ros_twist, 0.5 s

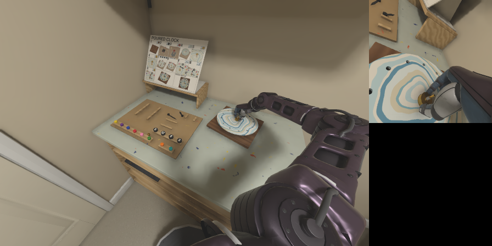R 391 -603 60, 0 1 -100, 97 -22 0, 12, tips 12 23 105, 14 55 106, 6 38 58, -9 35 52, -18 34 47. Base. Head -34 44. Camera 118 -50 530, 60 -40 -69, -56 -83 0

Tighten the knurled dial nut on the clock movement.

twist: {linear: {x: 0.000, y: 0.000, z: 0.000}, angular: {x: 0.00, y: 0.00, z: 0.00}}
gripper: {position: 0.010}
thumb: {thumb_x: -0.034, thumb_y: 0.009, thumb_z: -0.001}
index: {index_x: 0.030, index_y: -0.008, index_z: -0.001}
middle: {middle_x: 0.000, middle_y: 0.000, middle_z: 0.000}
ring: {ring_x: 0.000, ring_y: 0.000, ring_z: 0.000}
little: {little_x: 0.000, little_y: 0.000, little_z: 0.000}
cmd_vel: {linear: {x: 0.000, y: 0.000}, angular: {z: 0.000}}
head: {pan: 0.00, tilt: 0.00}
